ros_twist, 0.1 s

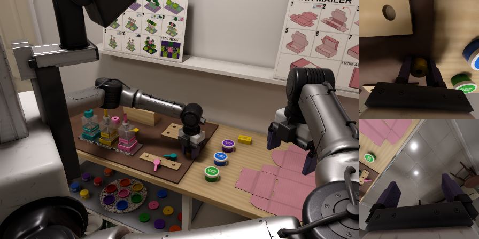R 560 -187 327, 0 0 -100, 0 -100 0, 94. L 583 270 27, 0 0 -100, 35 -94 0, 35. Base. Camera 70 -513 728, 44 74 -51, 87 -50 1

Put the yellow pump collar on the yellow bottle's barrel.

right_twist: {linear: {x: 0.000, y: 0.000, z: 0.000}, angular: {x: 0.00, y: 0.00, z: 0.00}}
right_gripper: {position: 0.094}
left_twist: {linear: {x: -0.076, y: 0.072, z: 0.174}, angular: {x: -0.02, y: 0.05, z: 0.57}}
left_gripper: {position: 0.030}
cmd_vel: {linear: {x: 0.000, y: 0.000}, angular: {z: 0.00}}
